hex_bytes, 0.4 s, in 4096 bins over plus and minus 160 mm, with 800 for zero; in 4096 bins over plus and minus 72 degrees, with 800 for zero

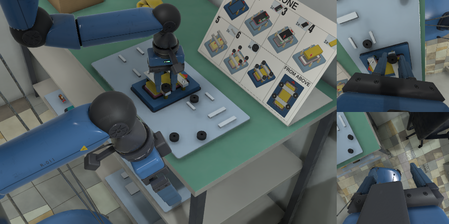R -4 698 499, 35 93 12, 37 -2 -93, 94. L -1 826 912, 0 100 0, -99 0 -17, 33. Base. Camera 1723, 1 72 70, 100 -1 0

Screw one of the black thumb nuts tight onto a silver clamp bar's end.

8008008008008008000008048048047FB7FE513CF1800800800
